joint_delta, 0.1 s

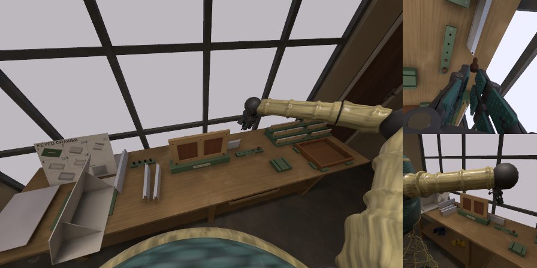R joints 106 55 64 102 71 69 -46, 833 -372 1122, 38 -19 -90, 92 18 35, 13. Torso joints 823. Base. Head -5 41. Camera 134 -8 1679, 75 -6 -66, -8 -100 0

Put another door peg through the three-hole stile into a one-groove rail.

R511509530550522494646487 B500500500 E499500
